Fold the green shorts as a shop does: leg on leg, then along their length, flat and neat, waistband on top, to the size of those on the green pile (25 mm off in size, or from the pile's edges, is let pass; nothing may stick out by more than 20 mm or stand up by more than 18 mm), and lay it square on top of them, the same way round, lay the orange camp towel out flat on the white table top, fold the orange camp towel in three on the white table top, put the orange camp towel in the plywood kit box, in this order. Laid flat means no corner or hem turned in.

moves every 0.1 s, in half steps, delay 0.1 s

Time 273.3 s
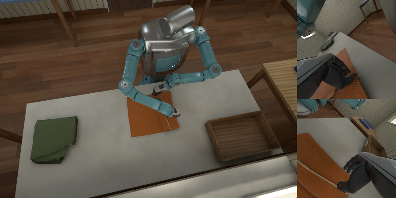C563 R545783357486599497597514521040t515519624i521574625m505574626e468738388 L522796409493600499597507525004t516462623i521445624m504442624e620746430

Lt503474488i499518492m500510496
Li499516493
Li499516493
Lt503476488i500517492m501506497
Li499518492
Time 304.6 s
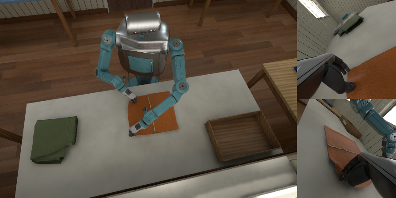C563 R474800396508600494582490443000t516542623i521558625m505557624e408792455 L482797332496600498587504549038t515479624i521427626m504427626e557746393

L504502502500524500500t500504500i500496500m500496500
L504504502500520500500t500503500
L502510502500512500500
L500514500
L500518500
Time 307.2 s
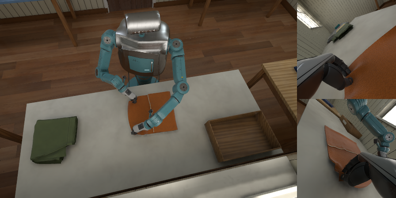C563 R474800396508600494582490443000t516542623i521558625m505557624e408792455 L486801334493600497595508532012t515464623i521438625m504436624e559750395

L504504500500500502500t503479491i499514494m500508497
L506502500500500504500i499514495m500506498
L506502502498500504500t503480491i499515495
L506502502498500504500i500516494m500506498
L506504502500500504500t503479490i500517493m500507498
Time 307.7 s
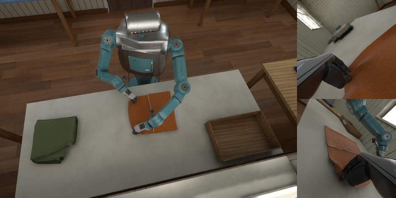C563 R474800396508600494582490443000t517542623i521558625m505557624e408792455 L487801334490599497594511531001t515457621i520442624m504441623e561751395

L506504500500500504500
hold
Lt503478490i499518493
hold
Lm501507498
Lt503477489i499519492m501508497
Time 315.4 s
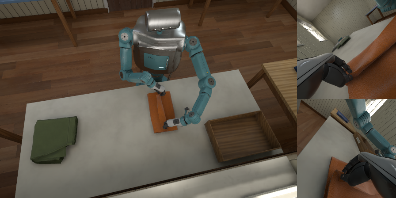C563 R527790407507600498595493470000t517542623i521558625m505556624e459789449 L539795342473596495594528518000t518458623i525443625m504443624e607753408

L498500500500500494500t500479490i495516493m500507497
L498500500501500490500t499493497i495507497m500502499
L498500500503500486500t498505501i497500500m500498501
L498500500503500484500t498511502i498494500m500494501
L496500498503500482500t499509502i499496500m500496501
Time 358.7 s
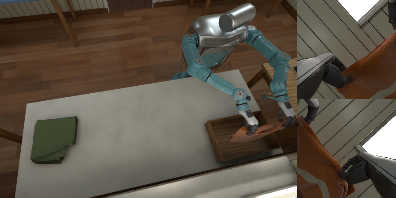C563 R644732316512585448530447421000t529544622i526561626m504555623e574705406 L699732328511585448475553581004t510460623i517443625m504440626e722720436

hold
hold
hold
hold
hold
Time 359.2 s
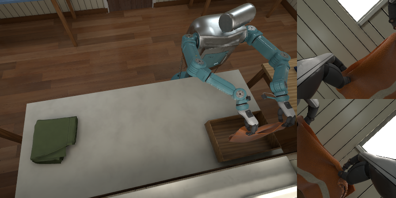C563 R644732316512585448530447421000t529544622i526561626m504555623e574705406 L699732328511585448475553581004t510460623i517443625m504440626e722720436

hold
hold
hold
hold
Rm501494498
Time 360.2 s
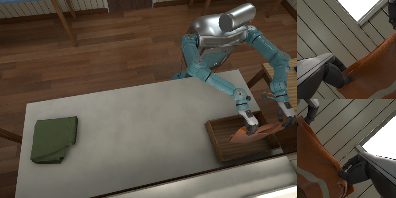C563 R644732316512585448530447421000t529544622i526561626m504554624e574705406 L699732328511585448475553581004t510460623i517443625m504440626e722720436

hold
hold
hold
hold
hold
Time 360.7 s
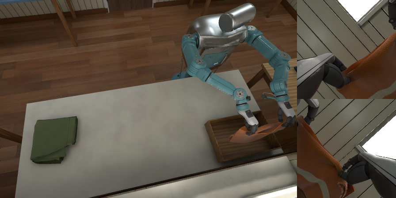C563 R644732316512585448530447421000t529544622i526561626m504554624e574705406 L699732328511585448475553581004t510460623i517443625m504440626e722720436

hold
Rm500495497
hold
hold
hold
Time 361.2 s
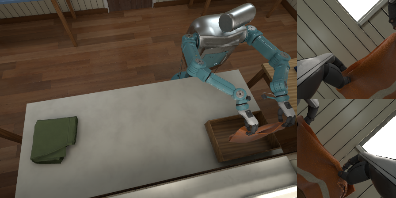C563 R644732316512585448530447421000t529544622i526561626m504554623e574705406 L699732328511585448475553581004t510460623i517443625m504440626e722720436

hold
hold
hold
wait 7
R498504496 L498504496
R496510492498502500500 L497510490498500500500
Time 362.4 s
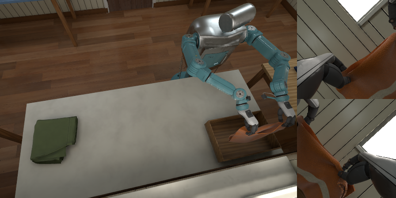C563 R644732316512585448530447421000t529544622i526561626m504554623e574705406 L699732328511585448475553581004t510460623i517443625m504440626e722720436

R493520484498502498500 L493520484
R491526479498502496500 L493526478496502498500
R489532477496504498500 L491530475
R491534477496504498500 L491534477494502498500
R493536480496504496500 L495536480
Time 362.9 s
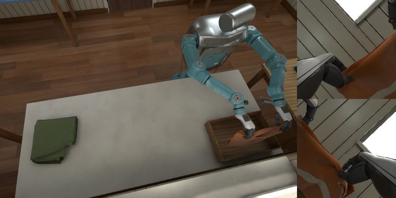C563 R642739311512583446527445421000t529544622i526561626m504554623e575709405 L697739323512584446476555580004t510460623i517443625m504440626e718723434

R497538484496504496500 L499536482496502500500
R499538486 L501538486496500500500
R503538488 L503538488
R503538490498500500500 L503540488
R503538490 L503540490
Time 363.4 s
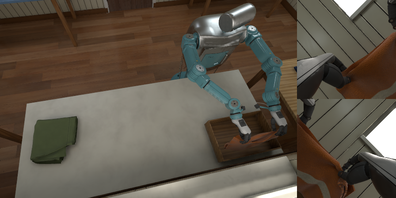C563 R642749307512582444524443421000t529544622i526561626m504555623e577716404 L697749319512582444477557579004t510460623i517443625m504440626e715728433

R500540492 L500540492
R502538494 L500536494
R500528496 L502528496
R500518498 L500520500
R500510502502500500500 L500510502502500500500
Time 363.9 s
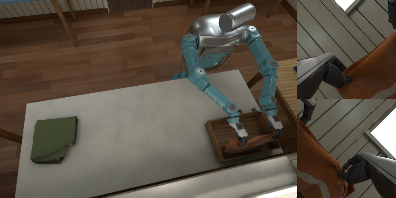C563 R642758306512582444524443422000t529544622i526561626m504555623e580722403 L697758317512582444477557579004t510460623i517443625m504440626e712733432

R500508506 L498508506
R497510512504500502500 L497508512506500500500e512494503
R495512516508500502500 L497514516508500502500e516494505
R495512520510500503500 L497514520510500503500
R495514524510500503500 L495514524510500503500
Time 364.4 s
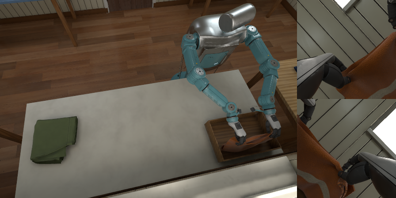C563 R642761308511584448524446419000t529543622i526561626m504554623e578722403 L696761320511584447477554581004t510460623i517443625m504440626e714733433

R494516528512500503500 L494514528512500503500
R494514528512500503500 L494514528512500503500t509472487
R492512530512500503500 L494512530512500503500
R492512530512500503500 L494512530512500503500
R494514530512500503500 L492514530512500503500
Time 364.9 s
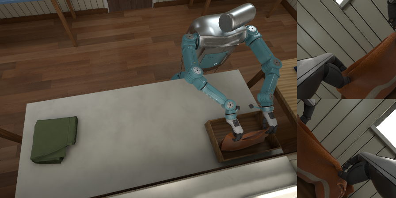C563 R640765316509590456525456414000t529543622i526561626m504554623e574720403 L695765328509589456476545586004t510460623i517443625m504440625e719734434

R494516528510500503500 L494516530512500503500
R494518528510500503500 L494518530512500503500
R492518528512500503500 L495518526510500503500
R495512518 L495512516
L498504506504500500500
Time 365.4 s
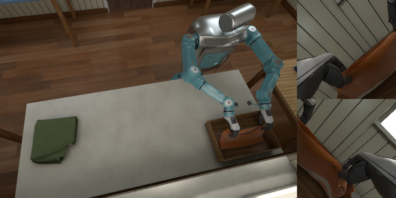C563 R638769324507593465526464410000t529543622i526561626m504554623e569719404 L693769335507593465475536590004t510461623i517444625m504440625e723735436

hold
hold
hold
L500500500
hold
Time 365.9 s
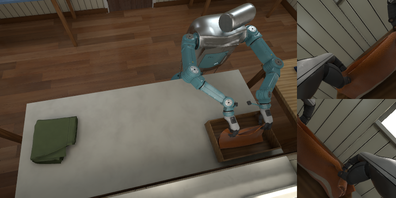C563 R638769324507594465526465410000t529543622i526561626m504554623e569719404 L693769335507594466475535590004t510461623i517444625m504440625e723735436

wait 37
R500500502
R500504506502500500500 L500504504502500500500
R497508510506500500500 L497508510504500502500
R497514516508498502500 L497514516508500502500
R495520520510498503500 L497520522510500503500
R495524522512500503500 L495524522512500503500
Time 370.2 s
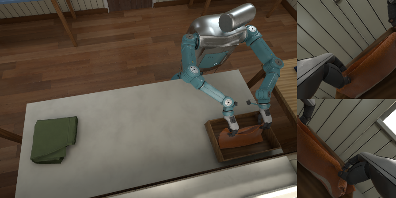C563 R638771326507595469527468409000t529543622i526561626m504554623e568719404 L692771337507595468475532591004t510461623i517444625m504440625e724736437

R495526522516500503500 L495526522514500503500
R497528522518500503500 L495528522518500503500e500498500
R495530520518500505500 L495530522520500503500e496496498
R497532520518500505500 L495530518520500505500
R497534518520500505500 L495532518520500505500
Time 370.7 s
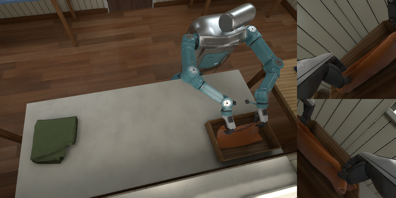C563 R637778332504598482528481406000t529542623i526560626m504554623e568720404 L691778344504598482474519595004t510461623i517444625m504441625e724736437

R497534514520500505500 L497534514520500505500
R497530512520500503500i494478491 L499532512520500503500
R497530510520500503500 L497530510520500503500
R498530508520500505500 L498530508520500505500
R498530504520500505500t493526487i496477490m500495498 L500532506520500505500
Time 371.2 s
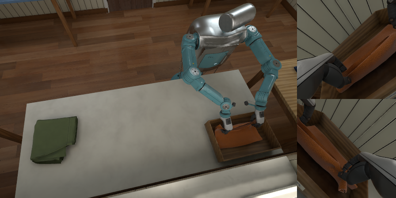C563 R636787336501600499528499404000t527542623i523560626m504553623e571723403 L690787348500600499474501597004t510462624i517445624m504441625e721738436

R500530504520500505500 L500530504520500505500
R500524502516500503500t493527487 L500524502516500503500
R502516502510500503500i493479491 L500516500510500503500
R500510500506500502500 L500508500506500500500
Ri495478491m501496498 L500502500
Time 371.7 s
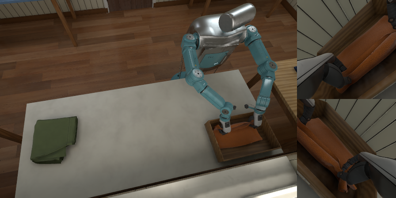C563 R635793338497599514527515405000t528541623i525559626m504552623e578727403 L690794350496599514474485596004t510462624i517445624m504442624e714740434

R496506500500500500500
hold
R498504500i500477490
Ri500477490
Rt491521491i498482493m500498499 Lt507476490i502513494m500507497
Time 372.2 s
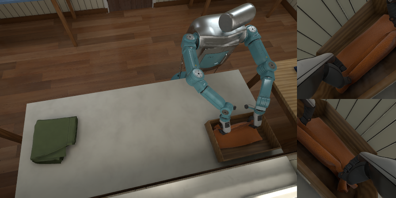C563 R635793338497599515528516405000t527542623i522559626m505552623e578728403 L690794350497599515474484595004t510462624i517445624m504442624e713739433

Rt487508497i496491497m500502501 Lt506490497i502505498m500503499
R498502498502500502500t489493501i501501499m500509503 L500500498502500500500t505504500i502495501m500497501
Rt488494501i500498499m500506503 L500498498t505503501i502496501m500499501
R498502500502500500500t487490500i500504499m500511502 L500498498502500502500t505507500i503492501m500494501
R498502500502500500500t491495500i500501500m499505501 L500498500502500502500t503504500i503495500m500497500
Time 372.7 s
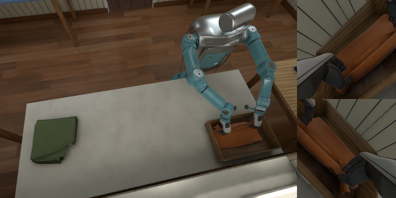C563 R636793338497599516528517405009t520535625i521560625m504558625e579728403 L690794349497599516474484595010t514466624i519441625m504440625e712739433

R500500500t493491499i500507500m499510500 L500500500502500500500t502508500i501494500m500495500
R500500500502500500500t496495499i500504500m499505500 L500500500502500500500t500502500i500499500m500499500
R500498500502500500500t498492499i500506500m500508499 L500498500502500500500t499504500i499496500m500496500
Rt503498500i500502500m500501500 L500498500502500500500t499501500i500498500m500498500
R502498498502500500500t504498501i500504500m501502500 L500498500502500500500t499504500i500495500m500495500
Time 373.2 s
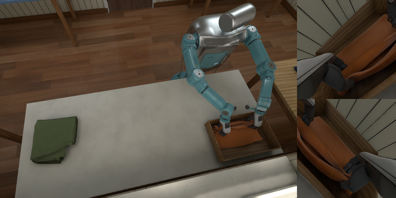C563 R635793338497598518528519406027t510525624i521566625m503569625e579728403 L690793350496598518474482595022t516472624i521435625m504435625e711739433

R500498498t504500501 Li500497500
R500494500 L500494500
R498490502t501500500i500502500 L500490500t500502500i500499500m500498500
R498482504 L498482502i500499500
R500476506498500500500t501499500m500501500 L498476506498500500500t500502500i500498500m500498500
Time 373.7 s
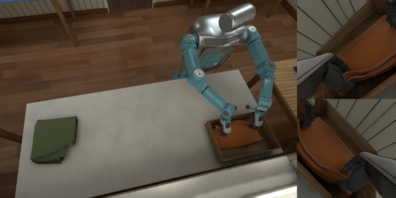C563 R635792338497598519527519406032t514523625i521570625m504571625e580728403 L690792350496598519474481595031t515476624i521430625m504430626e711738432

R500470504496500500500i500501500 L500470506496500500500m500499500
R500468504496500500500 L500468506
R498466504496500500500 L500466504496500498500
R498466506494500500500 L498466504494500498500
R498468506492500498500 L500466504492500500500e522482505
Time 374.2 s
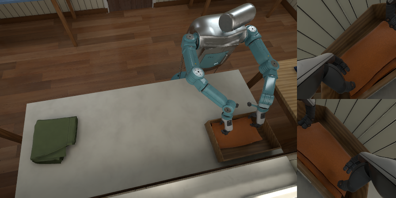C563 R635785339497599516528516405034t515523625i521571625m504571625e576723403 L689785351497599516474484595034t515478624i521428625m504429626e715735433

R500466504492500498500t500499500 L500468506492500500500t500501500m500499500
R500466504494500498500 L500468506492500498500
R500466504494500498500 L500468504494500498500
R498470504492500500500 L500468502494500500500
R498470502492500500500 L498472502494500500500
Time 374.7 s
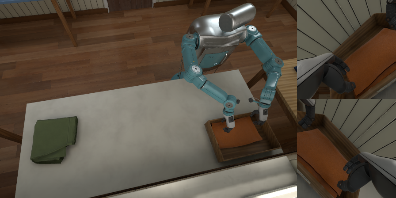C563 R635776340499600510528510404034t515522625i521571625m504572625e571717404 L690776352498600509474491596035t515478624i521428625m504428626e720731435

R500478502 L500478502494500500500
R502484500498500498500 L500484502
R500492500 L500492500
hold
L500500500500500498500
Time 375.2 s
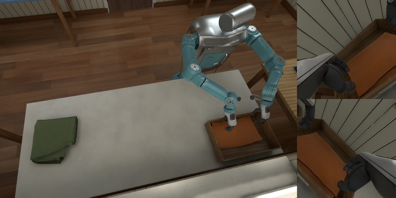C563 R635770340499600505528505404034t515522625i521571625m504572625e569715404 L689771352498600505474495596035t515478624i521428625m504428626e722730435

hold
hold
R500496502498500500500t500499500i500501500m500501500 L498496502498500500500t500501500i500499500m500499500
R500492504496502500500t500498500i500503500m500503500e496484504 L498490504496502500500t500502500i500497500m500498500
R496482508494504500500e488480505 L502482508494502500500
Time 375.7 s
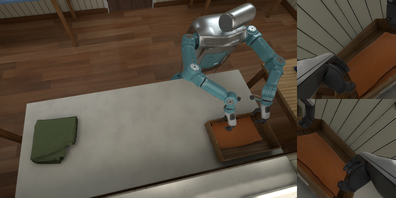C563 R635770340499600505528505404035t515522625i521572625m504572625e569714404 L689770352499600505474495596036t515479624i521428625m504428626e722730435

R493476514492506500500t500498500e480480507 L501476514494504500500t500502500m500498500
R491472520492506498500t500497500i500503500m500503500e478476507 L501474520492504498500t500503500i500497500m500497500
R491470524490506497500i500502500m500502500e475474509 L499470526490506497500i500498500
R488472527490508497500t500496500i500504500m500504500e469480510 L500472532490506497500t500504500i500496500m500496500
R486478529492506498500t500498500i500502500m500502500e471480510 L502476534490508497500i500498500m500498500
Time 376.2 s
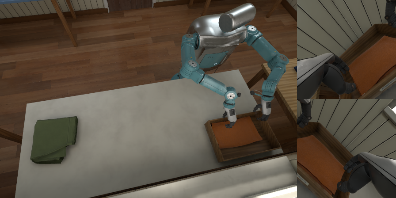C563 R633764344501600498523497403042t515518625i521576625m504576626e564708406 L689764356501600498477503597043t515482624i521424625m504424626e728728438

R484480533494506500500t500495500i500504500m500504500e471484510 L504480538492508498500t500505500i500496500m500496500
R482480539496506500500t500498500i500502500m500501500e471484510 L504480542492508498500t500502500i500498500m500498500
R482480543498506498500t500495500i500505500m500505500 L503482548494508498500t500505500i500496500m500496500
R479484547498504498500t500498500i500502500m500502500 L507484554494508498500t500502500i500498500m500498500e538492530
R477484551496504500500t500495500i500505500m500505500 L509484559494508498500t500505500i500495500m500495500e542490536
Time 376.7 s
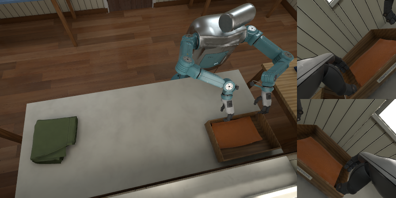C563 R629759353502600492517491402051t515514625i521580625m504580626e555704409 L690758367503599489485511598052t515486624i521420625m504419626e738727445

R475486557496506500500t500498500i500501500m500501500 L508486565494510498500t500502500i500498500m500498500
R475488561498506500500t500494500i500505500m500505500 L508490569494510498500t500505500i500495500m500495500
R473490563498504498500t500498500i500502500m500502500 L510492569494508498500t501502500i500498500m500498500
R475494559498504500500t500495500i500505500m500505500 L510494567496506498500t501505500i500496500m500496500
R477496551498504500500t501498500i500502500m500502500 L509496559496506498500t500502500i500498500m500498500
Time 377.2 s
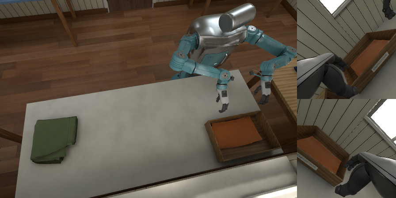C563 R622755368503599488513488402062t515508625i521586625m504586626e546701414 L693755383504598482493518598063t515492624i522414625m504414626e750727456

R484498537t501496500i500503500m500503500 L506498542t500503500i500497500m500497500
R489500525500502500500 L504500528500502500500
R493500514 L501500514500502500500
hold
L500500500
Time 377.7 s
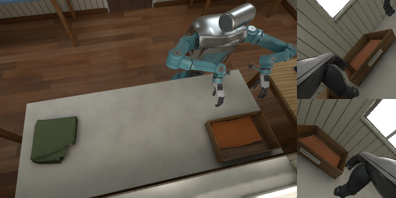C563 R618754377503599486510486402069t515504625i521589625m504589626e541700417 L694754394504598479497521598069t515495624i522411625m504411626e755727462

hold
hold
hold
hold
hold
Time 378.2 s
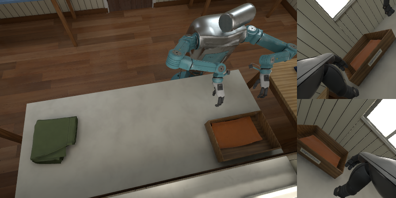C563 R618754377503599486510486402070t515504625i521589625m504589626e541700417 L694754394504598479497521598069t515495624i522411625m504411626e755727462

hold
hold
hold
hold
hold
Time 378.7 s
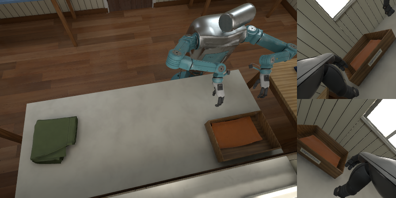C563 R618754377503599486510486402070t515504625i521589625m504589626e541700417 L694754394504598479497521598069t515495624i522411625m504411626e755727462

done
